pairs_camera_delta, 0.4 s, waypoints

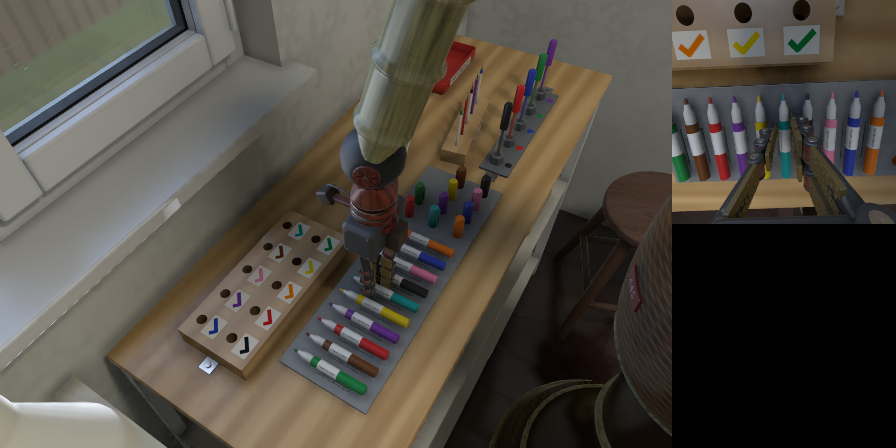R 63 96 874, 6 65 76, 55 -66 52, 19. Camera 755, -6 -65 -76

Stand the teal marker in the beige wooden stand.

position x=+0 y=+0 z=+0 rotation rx=+0.1 ry=+0.3 rz=+0.2 grip=-19
